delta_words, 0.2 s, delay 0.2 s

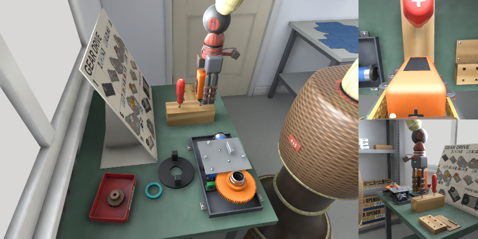R 114 499 668, 0 100 0, -15 0 99, 44. Base. Camera 617, 1 69 73, 100 -2 0

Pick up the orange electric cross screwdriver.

R left 1 up 8 open 9 B500500500
